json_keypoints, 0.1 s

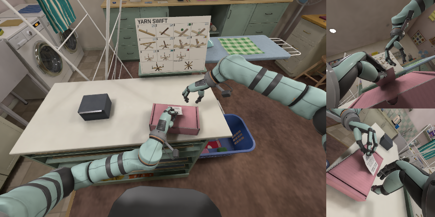R 511 -100 116, 0 0 -100, 15 99 0, 28, tips 13 19 105, 18 60 105, 4 60 105. L 443 -25 103, 74 -48 -47, -56 -7 -82, 0, tips 13 -34 103, 18 -42 105, 3 -43 105. Base. Camera 113 4 551, 62 4 -78, 6 -100 -1
{"right": {"points": [510.7, -100.3, 236.5, 507.0, -123.9, 116.4, 514.2, -75.9, 116.6], "thumb": [12.7, 18.8, 104.7], "index": [17.8, 59.8, 104.9], "middle": [3.9, 60.0, 105.3]}, "left": {"points": [354.0, 31.7, 159.1, 437.7, -26.0, 94.6, 448.9, -24.6, 111.0], "thumb": [13.3, -33.8, 103.5], "index": [18.2, -41.7, 105.2], "middle": [2.8, -43.1, 104.5]}, "base": [0.0, 0.0, 0.000]}

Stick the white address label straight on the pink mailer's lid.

{"right": {"points": [510.5, -100.3, 236.5, 506.8, -124.2, 116.5, 514.2, -76.0, 116.6], "thumb": [12.9, 18.5, 104.8], "index": [17.8, 60.0, 104.5], "middle": [3.9, 60.1, 105.3]}, "left": {"points": [348.9, 31.9, 145.8, 432.5, -25.7, 81.1, 443.8, -24.3, 97.6], "thumb": [16.2, -44.7, 99.5], "index": [17.1, -33.1, 101.1], "middle": [3.2, -40.0, 102.8]}, "base": [0.0, -0.1, 0.000]}
